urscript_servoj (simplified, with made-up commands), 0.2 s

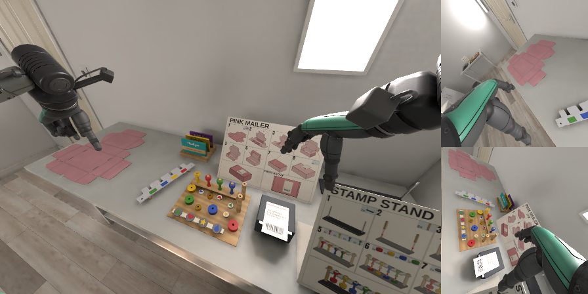R joints 108 68 -78 134 87 -74 40, 385 -127 344, 1 1 -100, 87 50 1, 96, tips 15 -12 123, 21 106 124, 4 106 125, -13 107 122, -28 104 102. L joints 114 85 -92 116 61 -106 87, 427 452 327, 1 0 -100, -42 -91 0, 96, tips 15 12 123, 24 -106 124, 6 -107 125, -10 -40 66, -21 -39 59. Torso joints 293. Base. Head 9 31. Camera 124 13 564, 80 13 -59, 15 -99 -1
right: servoj([1.8823, 1.1856, -1.3642, 2.3447, 1.5259, -1.2912, 0.7036])
right: rq_move(0)
right: set_thumb([0.015, -0.012, 0.123])
right: set_index([0.021, 0.106, 0.124])
right: set_middle([0.004, 0.106, 0.125])
right: set_ring([-0.013, 0.107, 0.122])
right: set_little([-0.028, 0.104, 0.102])
left: servoj([1.9898, 1.4753, -1.6030, 2.0249, 1.0628, -1.8566, 1.5262])
left: rq_move(0)
left: set_thumb([0.015, 0.012, 0.123])
left: set_index([0.024, -0.106, 0.124])
left: set_middle([0.006, -0.107, 0.125])
left: set_ring([-0.010, -0.040, 0.066])
left: set_little([-0.021, -0.039, 0.059])
set_torso([0.293])
set_base([0.000, 0.000, 0.0000])
set_head([0.1498, 0.5498])

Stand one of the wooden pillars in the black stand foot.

right: servoj([1.8830, 1.1813, -1.3645, 2.3444, 1.5238, -1.2924, 0.7075])
left: servoj([1.9890, 1.4767, -1.6037, 2.0231, 1.0618, -1.8543, 1.5239])
left: set_thumb([0.016, 0.012, 0.123])
left: set_middle([0.005, -0.106, 0.125])
set_base([0.012, -0.010, 0.0920])
set_head([0.1485, 0.5496])
